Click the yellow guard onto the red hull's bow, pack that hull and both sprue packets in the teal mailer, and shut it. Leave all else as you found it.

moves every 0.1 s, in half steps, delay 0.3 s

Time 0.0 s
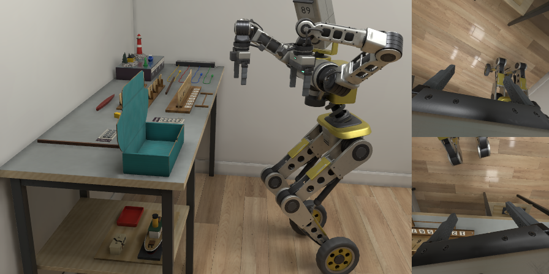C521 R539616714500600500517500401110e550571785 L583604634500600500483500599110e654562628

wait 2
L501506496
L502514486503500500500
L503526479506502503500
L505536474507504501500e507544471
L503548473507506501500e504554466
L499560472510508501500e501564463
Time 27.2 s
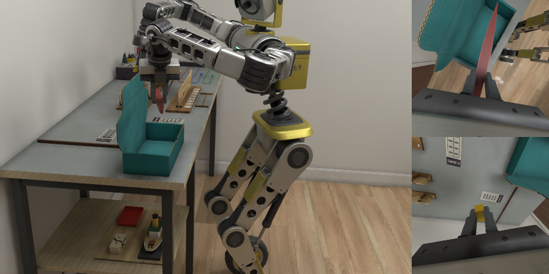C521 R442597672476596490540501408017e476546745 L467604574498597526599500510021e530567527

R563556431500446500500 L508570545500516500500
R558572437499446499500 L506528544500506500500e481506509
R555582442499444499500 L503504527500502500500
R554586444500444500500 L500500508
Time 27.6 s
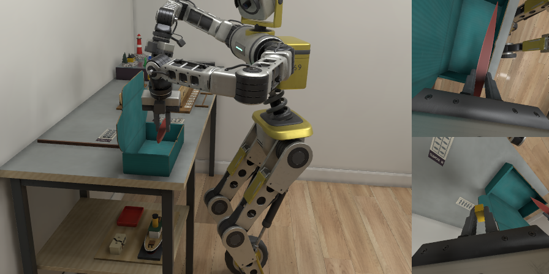C521 R456601657481597482571501429017e472546738 L468626582502597526600500491021e528574528

R553586442500446500500
R547578443500452500500
R527550449500470500500
R507520457497488500500
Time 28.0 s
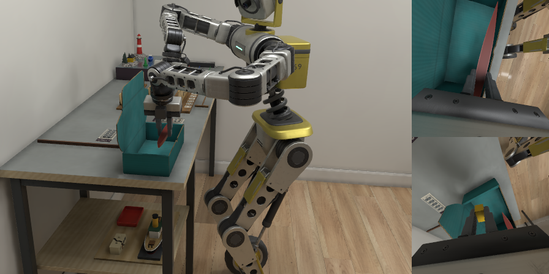C521 R470621642492597476595500469017e463556723 L469630588503597526599500488021e525575530

R499502475
R500498492500500500500
hold
hold
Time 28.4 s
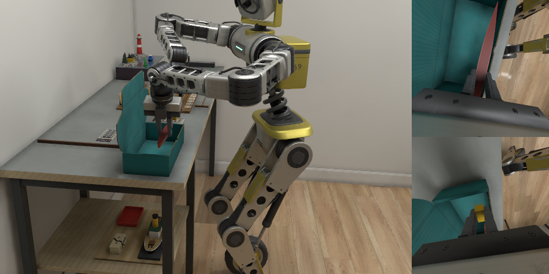C521 R474630631497597474599500488017e461561714 L469630588503597526599500488021e525575530

hold
R497500494 L502500507
R498500487 L502500513
R499502486e499494486 L501500514
R498502485 L501500514
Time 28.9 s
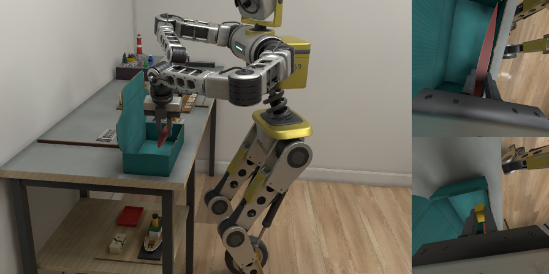C521 R474630631497597474599500488017e461561713 L469630588503597526599500488021e524575530

R498500485 L502498515
R499500486 L502498515
R498500487 L503498514
R498500487 L502500513
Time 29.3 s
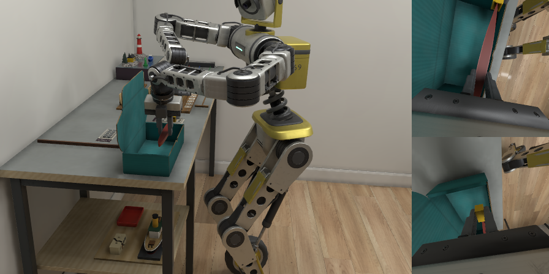C521 R474630628497597474599500488017e461560710 L469630591503597526599500488021e523575531

R499500489 L501500511
R499500486 L501500514
L502498515
R498498487
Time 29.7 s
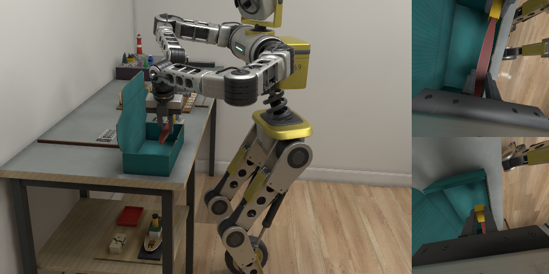C521 R474630626497597475599500488017e461560708 L470630593503597525599500488021e522575531

L502498515
hold
hold
R500498494 L500498508
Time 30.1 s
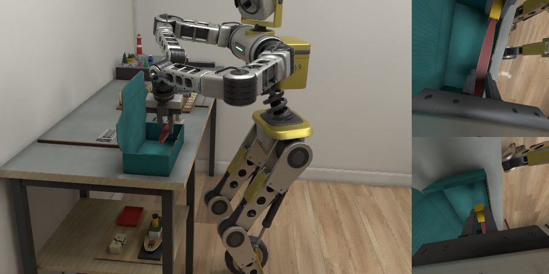C521 R474631625497597476599500488017e461560707 L470630593503597524599500488021e522575532

R500498500 L500498503
R500498500 L500500500
R500500500
hold
hold
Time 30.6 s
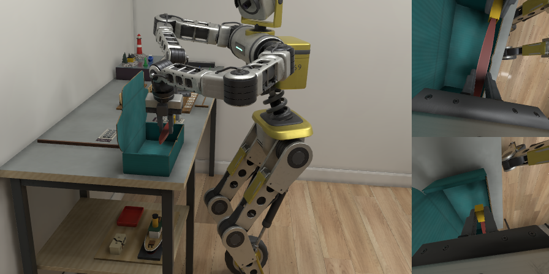C521 R474630626497597474599500488017e461560708 L470629593503597525599500488021e522575531

hold
R500500500500500500523
hold
hold
hold
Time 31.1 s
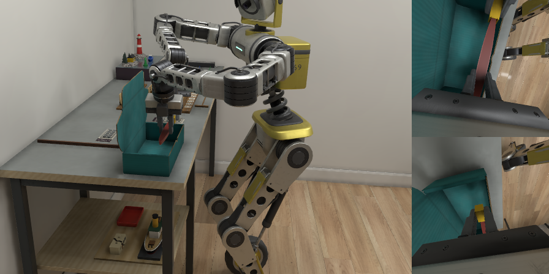C521 R474630625497597475599500488034e461560708 L470630593503597526599500488021e522575531

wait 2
R501486511
R504460531
R505442551500504500500 L481502515
R503438568501512499500 L445510539
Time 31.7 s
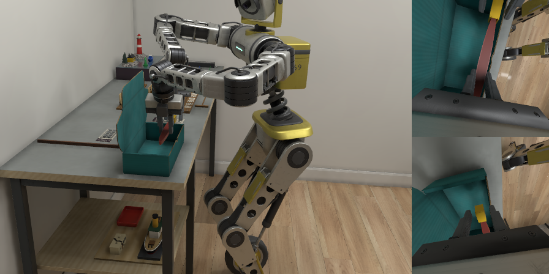C521 R474629626497597475599500488040e461560709 L470630593503597526599500488021e522575531

R497456581504528498506 L438512544e438500541
R488490590508548497500 L467506524
R486516593511560497504
R483524593510566495500e525500564
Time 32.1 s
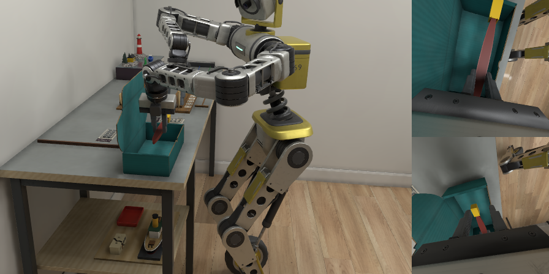C521 R474617640494597476597500477046e464553724 L461631599504597526599499488021e513576537

R482526594510568492505e528502567
R483526596510568492500
R486526595508566491504
R486526595507566490500
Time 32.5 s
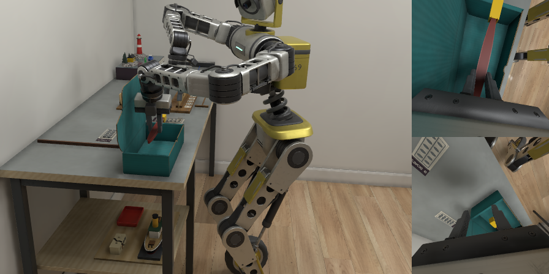C521 R470622661489599487576499435055e470553738 L460631600503597526599500488021e512576538

R486526595507566490505
R486526593504566490500
R487524591502568489504e558520561
R489524593502568489500
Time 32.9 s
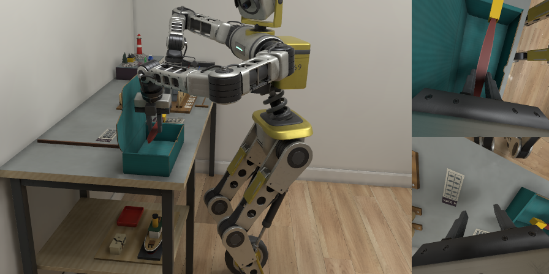C521 R467627682493600497534500406064e479558754 L460631600503597526599500488021e512576538

R490518570501550493500
R496510534501524496500
hold
hold
